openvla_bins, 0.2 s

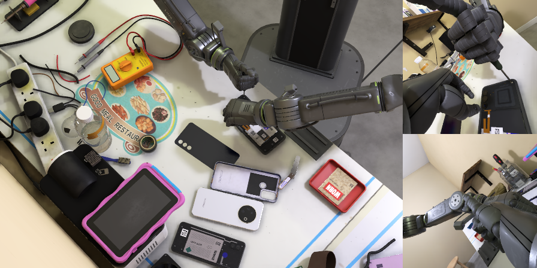R 161 -143 1413, 98 8 -17, -15 84 -52, 0, tips 59 78 67, 19 36 49, 5 34 43, -10 33 39, -23 30 41. L 85 -42 1472, -16 32 94, 93 37 3, 6, tips 12 -26 105, 13 -52 105, 5 -37 62, -8 -34 56, -18 -33 50. Base. Camera 1380, -3 -39 -92

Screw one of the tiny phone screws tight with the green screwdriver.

128 134 125 129 139 154 0 128 128 128 128 128 128 128 128 128 128 128 128 128 128 128 128 128 128 128 128 128 19 128 128 128 128 128 128 128 128 128 128 128 128 128 128 128 128 128 128
